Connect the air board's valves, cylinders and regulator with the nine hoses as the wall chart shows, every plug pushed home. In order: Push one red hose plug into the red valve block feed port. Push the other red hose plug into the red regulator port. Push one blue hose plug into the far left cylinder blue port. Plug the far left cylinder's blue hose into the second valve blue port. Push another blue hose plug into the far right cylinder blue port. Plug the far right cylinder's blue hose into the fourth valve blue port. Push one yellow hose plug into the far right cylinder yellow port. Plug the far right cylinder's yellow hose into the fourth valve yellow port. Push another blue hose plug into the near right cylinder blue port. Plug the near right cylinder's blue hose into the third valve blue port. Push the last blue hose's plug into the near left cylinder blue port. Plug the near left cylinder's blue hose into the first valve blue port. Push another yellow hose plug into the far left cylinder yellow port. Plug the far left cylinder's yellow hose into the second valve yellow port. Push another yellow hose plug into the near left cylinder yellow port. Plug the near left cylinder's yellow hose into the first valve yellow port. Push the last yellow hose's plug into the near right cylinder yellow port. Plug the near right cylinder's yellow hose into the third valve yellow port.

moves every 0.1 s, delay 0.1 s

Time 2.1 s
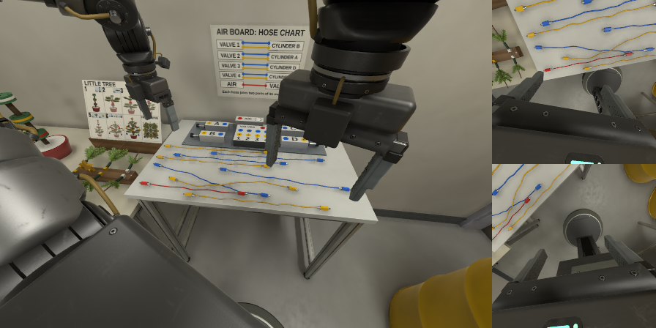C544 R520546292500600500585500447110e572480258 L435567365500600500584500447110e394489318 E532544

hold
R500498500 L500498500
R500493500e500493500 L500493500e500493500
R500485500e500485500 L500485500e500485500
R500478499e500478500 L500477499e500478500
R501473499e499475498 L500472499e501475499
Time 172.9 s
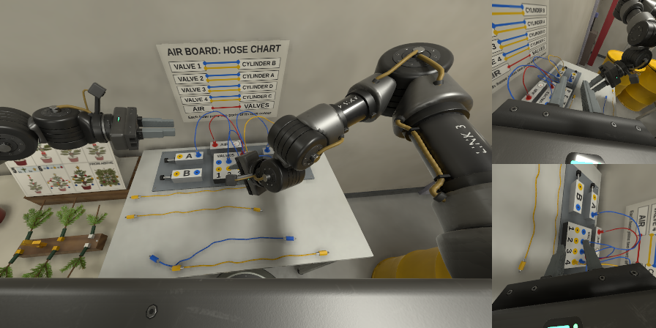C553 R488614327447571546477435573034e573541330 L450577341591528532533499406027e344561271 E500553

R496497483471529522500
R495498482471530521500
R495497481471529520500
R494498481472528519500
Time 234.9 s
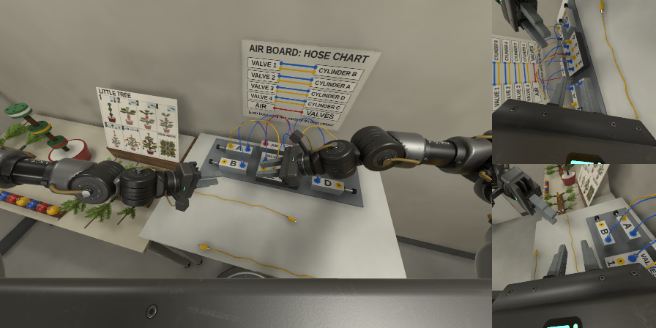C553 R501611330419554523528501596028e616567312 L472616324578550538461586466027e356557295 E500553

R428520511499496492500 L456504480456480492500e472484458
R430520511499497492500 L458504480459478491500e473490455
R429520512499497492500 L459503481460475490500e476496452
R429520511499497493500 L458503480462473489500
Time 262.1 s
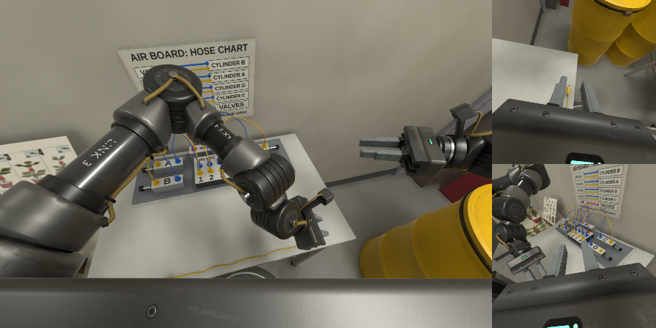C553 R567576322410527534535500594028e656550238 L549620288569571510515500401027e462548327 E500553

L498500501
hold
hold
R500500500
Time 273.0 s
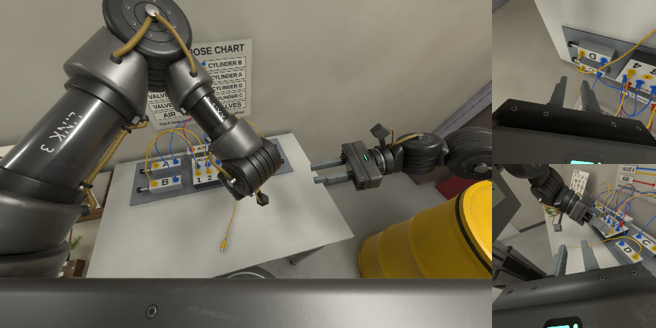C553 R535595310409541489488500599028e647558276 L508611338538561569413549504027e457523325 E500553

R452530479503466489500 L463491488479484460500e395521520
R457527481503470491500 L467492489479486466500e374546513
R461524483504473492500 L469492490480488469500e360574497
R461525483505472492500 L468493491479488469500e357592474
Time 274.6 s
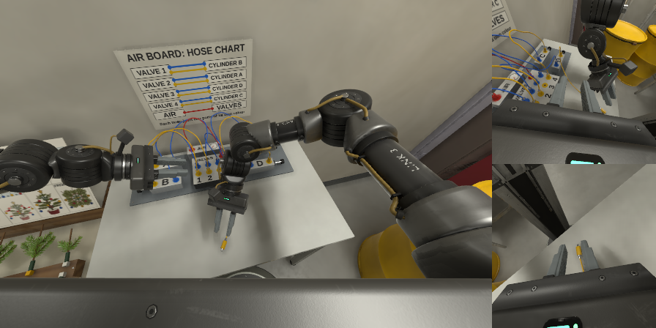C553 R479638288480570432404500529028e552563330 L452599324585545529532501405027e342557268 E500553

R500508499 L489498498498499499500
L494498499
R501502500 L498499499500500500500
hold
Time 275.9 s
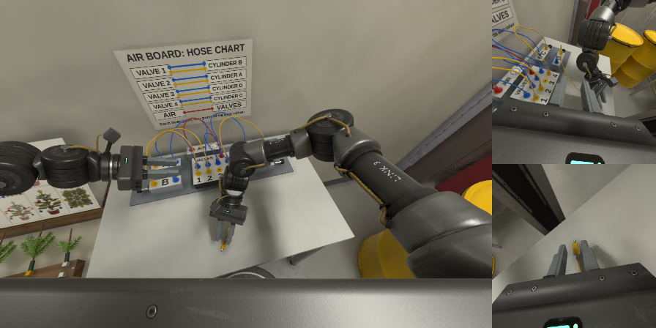C553 R478655286479570432405500530028e548574327 L449598323585544529533499406027e341556264 E500553

R500516498
R500511500
R500506500
hold
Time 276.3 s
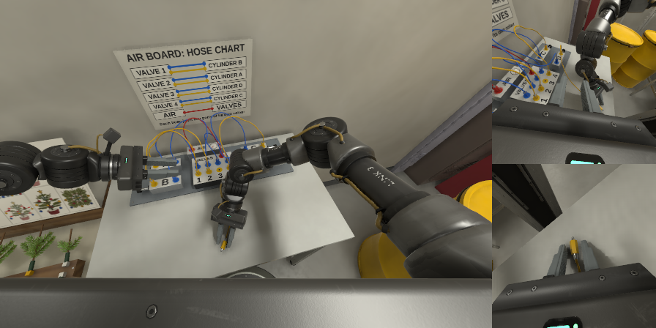C553 R478660286479570432405500530028e547577326 L449598323585544529533499406027e341556264 E500553

R500501500500500501472
hold
hold
R499500500501500500500
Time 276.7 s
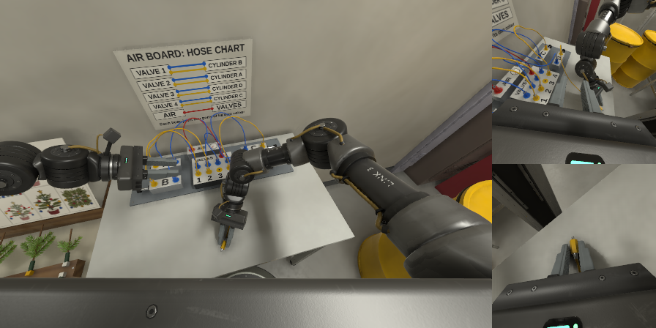C553 R478660286478570432405500530014e547578326 L449598323585544529533500406027e341556264 E500553

hold
R500500500 L500500500
hold
hold
R500488500
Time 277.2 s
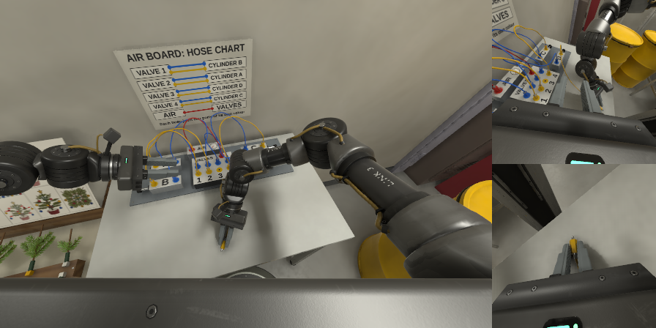C553 R478660286479571433405500530014e547578326 L449598323585544529533499406027e341557264 E500553

R500475501500499501500
R500459505502494506500
R501450509503487513500e509461510
R499448515506479524500
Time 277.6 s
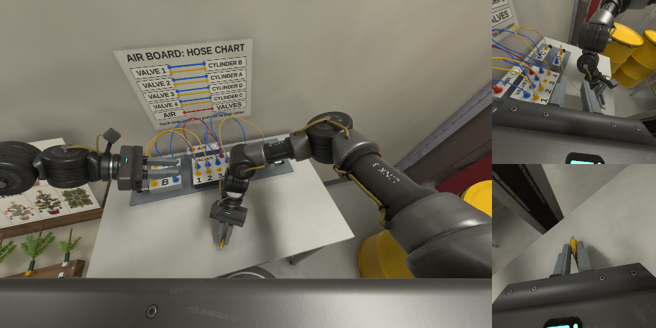C553 R478649287478571433403494525014e550568329 L449598323585544529533499406027e341557264 E500553

R498453519508475533500
R495459524511479540500
R494461527513488543500
R493465531517498543500
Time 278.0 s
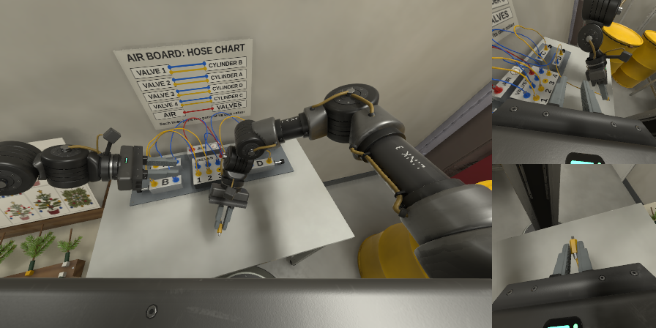C553 R477631295467568434413452494014e562557331 L449598323585544529533499406027e341557264 E500553

R492466534522506542500
R492469537529511538500e564508490
R492471538534513531500
R493474541540514523500
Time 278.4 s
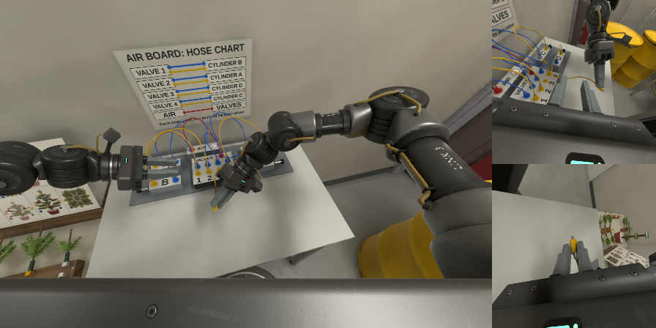C553 R473619308429558459447419476014e585559328 L449598323585544529533499406027e340556264 E500553

R494477543543515515500
R495481545546515506500
R496487546546515497500e490485505
R496495548544515488500e468476509
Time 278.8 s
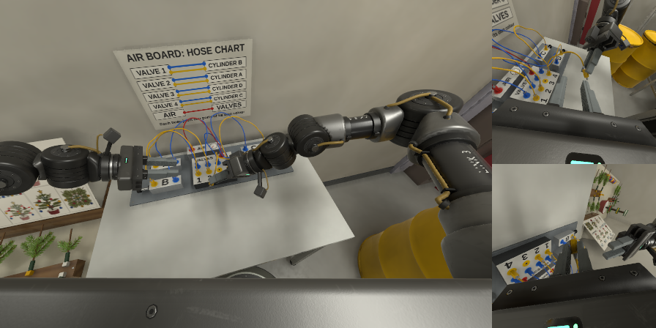C553 R471610325417555507452435441014e590557327 L449598323585544529533499406027e341557264 E500553

R496505548540517480500
R496517547530521473500
R496527544520527471500
R496537541508533476500
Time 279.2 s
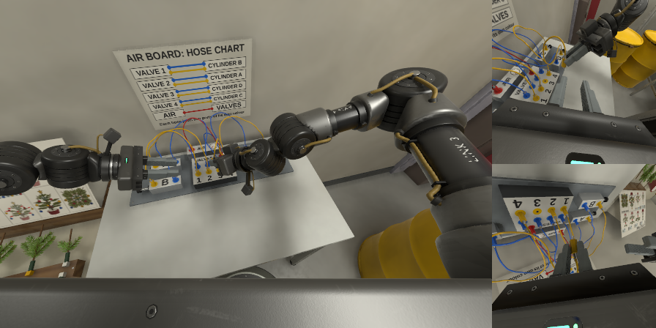C553 R470613342440561551427482434014e563544331 L449598323585544529533499406027e340557264 E500553

R497547537499536483500
R499549528496528491500
R500547519497516496500
R501537510
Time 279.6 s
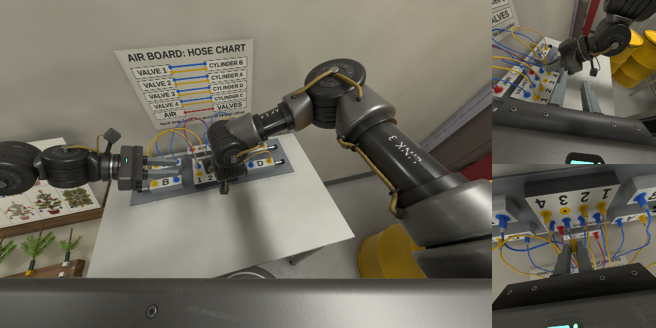C553 R470630356476570567406500467014e537551328 L449598323585544529533499406027e342557264 E500553

R500528505
R499518502
R498511500
R499506500
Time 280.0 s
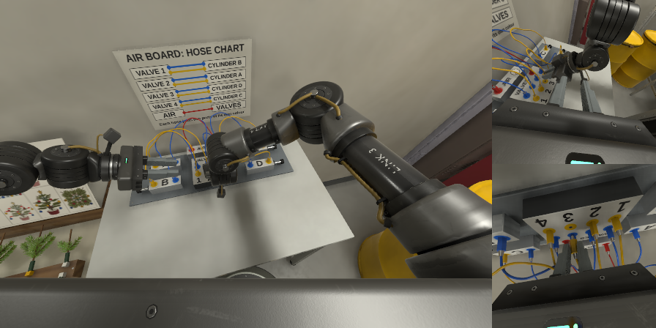C553 R469640358478570567405500469014e535558327 L449598323585544529533500406027e341557264 E500553

hold
hold
hold
hold
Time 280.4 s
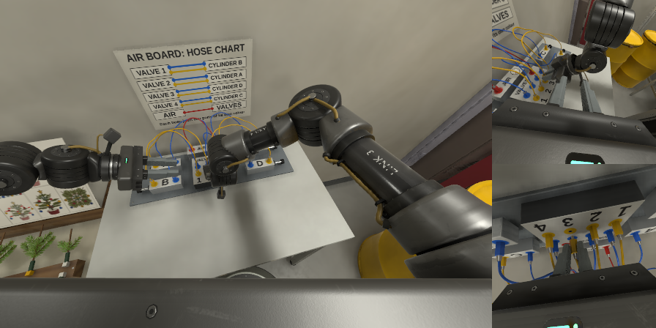C553 R469641358478570567405499469014e535558327 L449598323585544529533499406027e341557264 E500553

hold
hold
R502502500
R503504500
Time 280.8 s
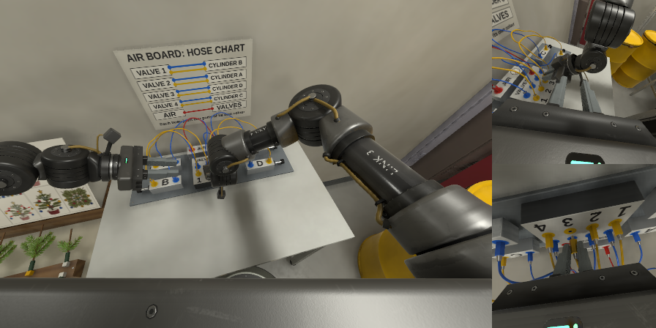C553 R469641358478571567405500469014e535558327 L449598323585544529533499406027e341557264 E500553

R502506500
R501506500
R500506499
R500505499
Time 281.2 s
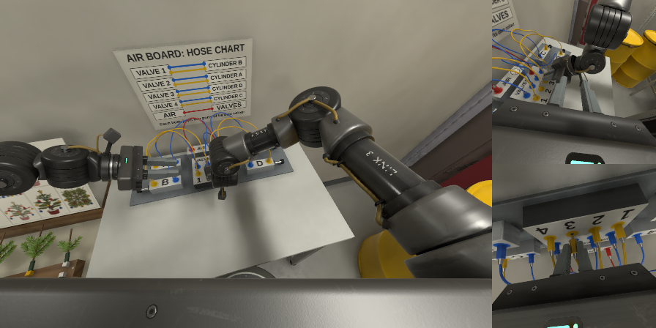C553 R469644358478570567405500470014e536560327 L449598323585544529533499406027e341557264 E500553

R500506500e504511500
R500507500e506514500
R501508500
R501509500
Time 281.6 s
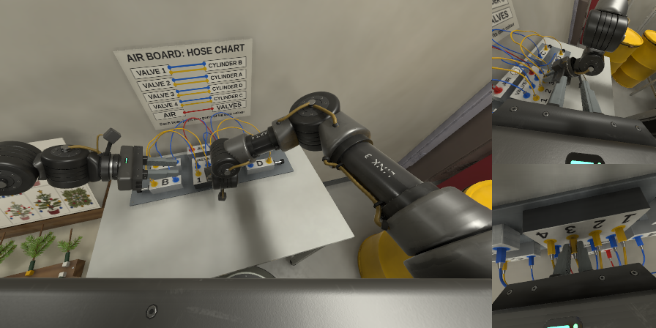C553 R469645358478570568405500470014e537563327 L449598323585544529533500406027e341557264 E500553

R501510500
R500511500
R500500501500500500500
R500500501499500500500
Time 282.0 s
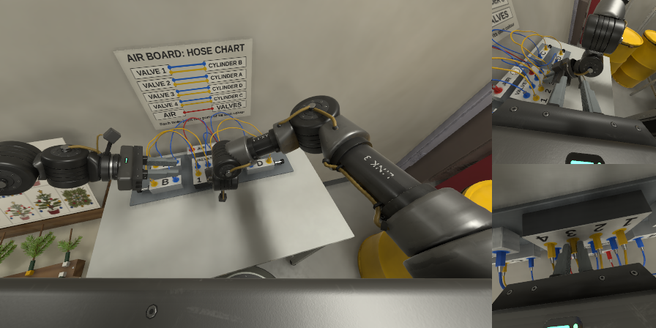C553 R469646358478569569405500470014e537564327 L449598323585544529533500406027e341557265 E500553

hold
hold
hold
hold
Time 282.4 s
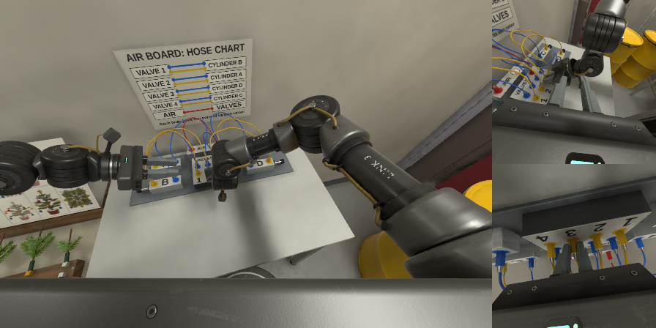C553 R469646358478570568405499469014e537564327 L449598323585544529533500406027e341556264 E500553

R501500500
R501500500499500500500
R501499500
hold
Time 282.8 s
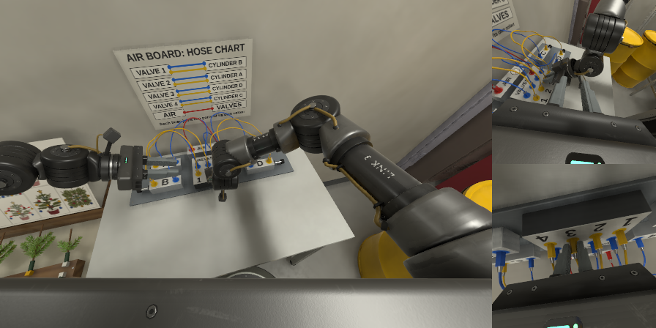C553 R469646357478570568405499469014e538564327 L449598323585544529533499406027e341556264 E500553

hold
R500499500500500499514
R500499500500500499511
hold
hold
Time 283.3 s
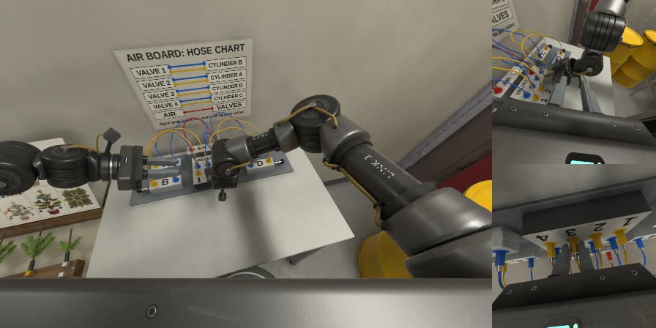C553 R469646358478571567405500469025e537563327 L449598323585544529533499406027e341556264 E500553

R502495496
R504486490
R506474481500497500500
R507464471500490500500
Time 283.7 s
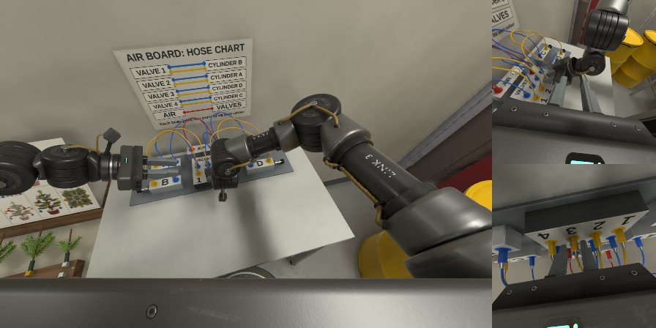C553 R470642355478571567405500469025e538561327 L449598323585544529533499406027e341556264 E500553

R507459464498479500500
R508458461497466499500
R510460461493464503500
R514465464486475510500
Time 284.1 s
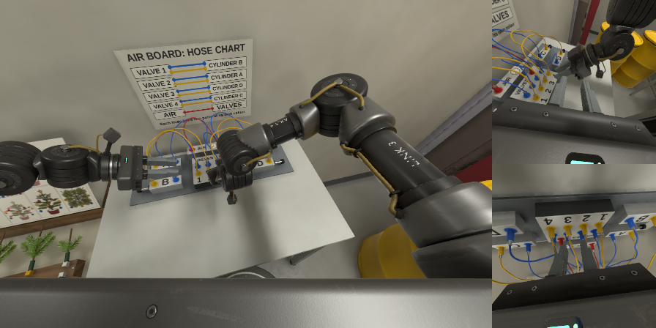C553 R473627342459573555419500441025e557549331 L449598323585544529533499406027e341556264 E500553

R516473471477493516500
R517481478470510519500e559505495
R516488484465522518535e545506495
R517491489464528516500e536505493
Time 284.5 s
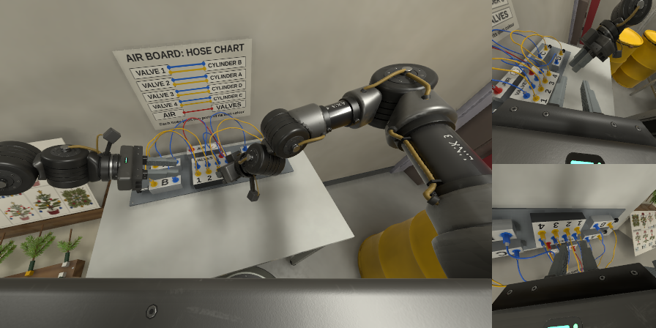C553 R479618331441574531425465443025e579550329 L449598323585544529533499406027e341556264 E500553

R517493491465532514500e528504495
R518494494468534513500e524502494
R518495494468536512500
R518497495469536511500
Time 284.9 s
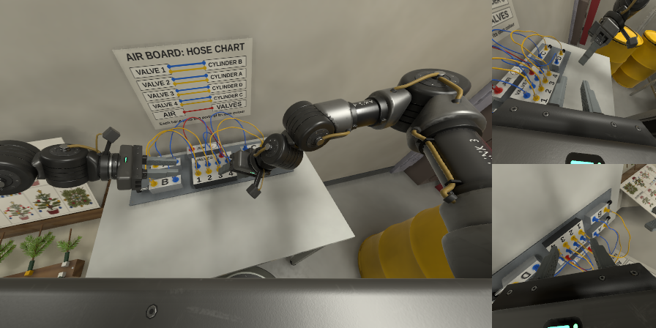C553 R486615328438575524423436500060e589550327 L449598323585544529533500406027e341556264 E500553

R517497495469536511500
R517497496470536511500
R518498497470536511500
R519498497470537511500e519496493
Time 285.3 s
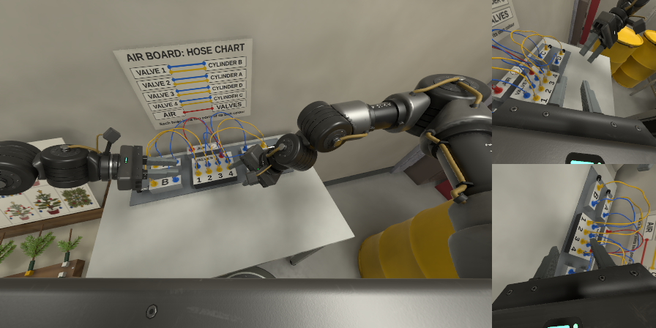C553 R492614326438575523448438559060e597552324 L449598323585544529533499406027e341556264 E500553

R518498497469536511500e519494492
R518497497469536511500e520495492
R520498497469536511500e522500489
R522498498470536510500
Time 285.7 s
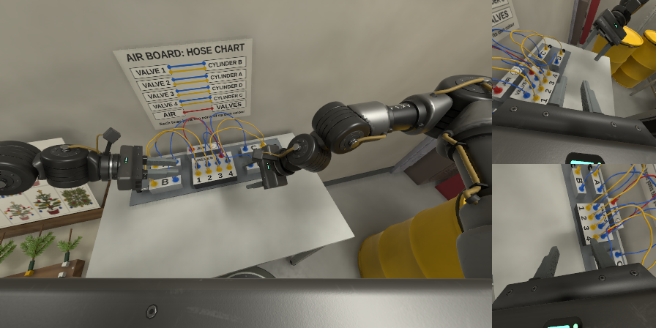C553 R499613325437575523494466594060e605550321 L449598323585544529533499406027e341556264 E500553

R523499497474531509500
R521498497481523506500
R517499497489513504500
R511499499
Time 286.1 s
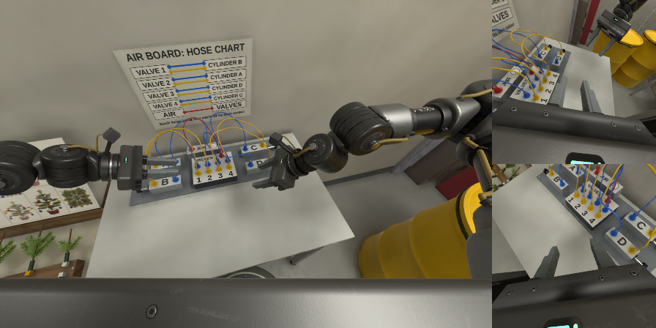C553 R508612324438575523533498594060e612550316 L449598323585544529533499406027e341556264 E500553

R506500500498502501500
hold
hold
hold
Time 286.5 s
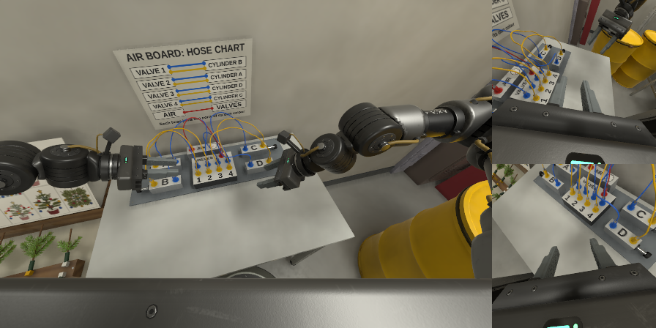C553 R510612324438575523536501593060e615550315 L449598323585544529533499406027e341556264 E500553

hold
hold
hold
hold
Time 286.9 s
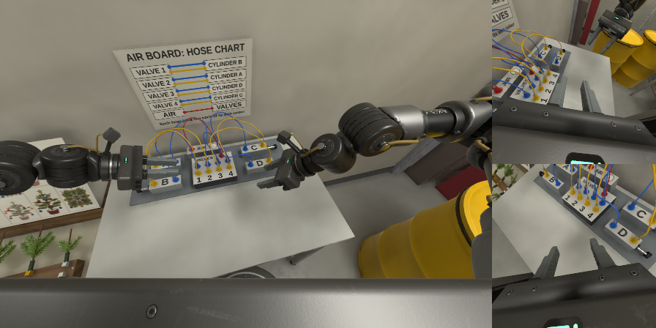C553 R510612324438575523536501593060e615550315 L449598323585544529533499406027e341556264 E500553

hold
hold
hold
hold
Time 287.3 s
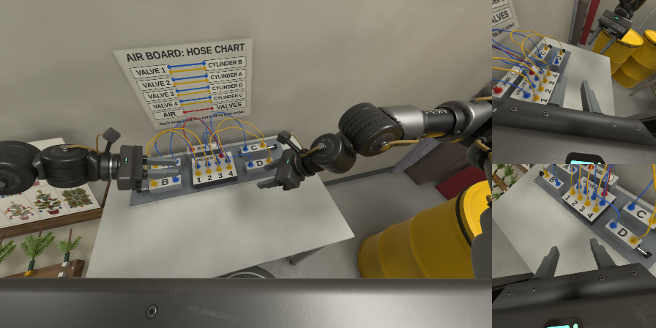C553 R510612324438575523536501593060e615550315 L449598323585544529533499406027e341556264 E500553

done
